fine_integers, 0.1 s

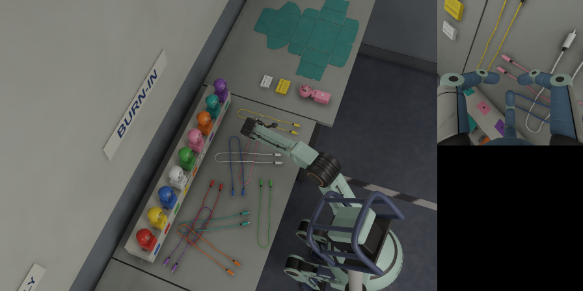R 519 -271 105, 4 -48 -88, -5 88 -48, 32, tips 0 -28 133, 19 11 133, -19 11 133. Base. Camera 211 709 1868, 22 -42 -88, -92 -40 -4
51891,-27052,10527,-886,30186,-7686,3184,0,-2775,13289,1925,1104,13291,-1886,1097,13293,0,0,0

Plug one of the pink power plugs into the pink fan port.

53440,-28204,8961,-1115,29836,-8469,2587,0,-2275,13289,1670,1018,13280,-1674,1013,13281,3,-5,0
